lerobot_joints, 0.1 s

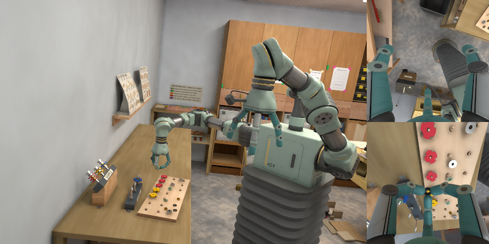R joints 80 98 -84 106 -122 103 64, 302 -576 119, 0 0 -100, -3 100 0, 13, tips 0 -15 132, 12 7 132, -12 7 132. L joints 132 -1 -129 24 -103 152 -133, 562 113 503, 0 0 -100, 0 -100 0, 142, tips 0 82 147, 71 -41 147, -71 -41 147. Torso joints 410. Base. Camera 1254 514 711, -69 -69 -22, -72 69 10
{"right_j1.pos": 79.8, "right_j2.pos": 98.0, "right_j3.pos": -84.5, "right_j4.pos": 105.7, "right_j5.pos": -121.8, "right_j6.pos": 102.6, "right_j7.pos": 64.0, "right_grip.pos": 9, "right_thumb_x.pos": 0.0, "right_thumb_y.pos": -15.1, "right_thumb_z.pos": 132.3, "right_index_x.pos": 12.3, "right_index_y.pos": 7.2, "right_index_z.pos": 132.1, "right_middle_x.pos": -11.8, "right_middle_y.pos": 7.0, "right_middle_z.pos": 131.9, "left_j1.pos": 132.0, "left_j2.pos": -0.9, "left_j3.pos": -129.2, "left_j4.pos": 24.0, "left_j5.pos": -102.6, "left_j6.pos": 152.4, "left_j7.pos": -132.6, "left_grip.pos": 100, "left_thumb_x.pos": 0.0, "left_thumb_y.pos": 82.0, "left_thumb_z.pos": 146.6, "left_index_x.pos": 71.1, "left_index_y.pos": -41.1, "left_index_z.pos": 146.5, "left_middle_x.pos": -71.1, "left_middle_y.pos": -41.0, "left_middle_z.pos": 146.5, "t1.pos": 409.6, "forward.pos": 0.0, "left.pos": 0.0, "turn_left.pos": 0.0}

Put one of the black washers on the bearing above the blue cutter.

{"right_j1.pos": 79.7, "right_j2.pos": 87.0, "right_j3.pos": -82.2, "right_j4.pos": 89.5, "right_j5.pos": -124.5, "right_j6.pos": 106.1, "right_j7.pos": 68.7, "right_grip.pos": 0, "right_thumb_x.pos": 0.0, "right_thumb_y.pos": -12.7, "right_thumb_z.pos": 130.9, "right_index_x.pos": 9.2, "right_index_y.pos": 4.3, "right_index_z.pos": 130.1, "right_middle_x.pos": -8.5, "right_middle_y.pos": 5.4, "right_middle_z.pos": 129.9, "left_j1.pos": 132.0, "left_j2.pos": -1.0, "left_j3.pos": -129.3, "left_j4.pos": 23.9, "left_j5.pos": -102.6, "left_j6.pos": 152.5, "left_j7.pos": -132.7, "left_grip.pos": 100, "left_thumb_x.pos": 0.0, "left_thumb_y.pos": 82.0, "left_thumb_z.pos": 146.6, "left_index_x.pos": 71.1, "left_index_y.pos": -41.1, "left_index_z.pos": 146.5, "left_middle_x.pos": -71.1, "left_middle_y.pos": -41.0, "left_middle_z.pos": 146.5, "t1.pos": 409.6, "forward.pos": -0.1, "left.pos": -0.1, "turn_left.pos": 0.0}
